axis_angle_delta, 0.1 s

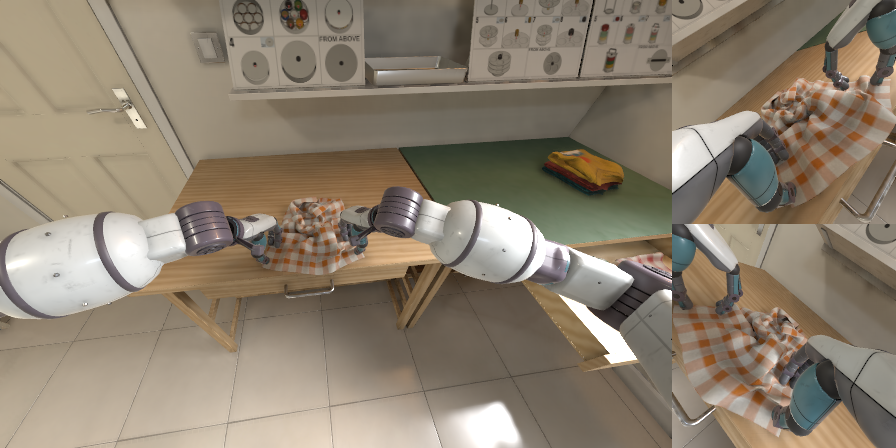R 652 -126 801, 4 1 -100, 95 31 4, 39, tips 22 30 152, 30 87 154, 6 91 154. L 659 119 801, 3 -2 -100, -92 39 -4, 40, tips 22 -30 152, 30 -87 154, 6 -92 154. Base. Head -9 46. Camera 233 -12 1324, 69 -10 -72, -15 -99 0

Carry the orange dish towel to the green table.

right position: 0.1 0.0 -0.3; rotation: 0.43 -0.89 -0.19 0.3; gripper: 2.3; thumb: 0.1 1.1 -0.2; index: 0.0 -0.6 -0.1; middle: 0.0 -0.5 -0.1
left position: 0.2 0.0 -0.3; rotation: -0.28 -0.93 0.24 0.4; gripper: 2.2; thumb: 0.1 -1.1 -0.2; index: 0.0 0.6 -0.1; middle: 0.0 0.4 0.0
base: 0.0 0.0 0.0
head: -0.1 0.0
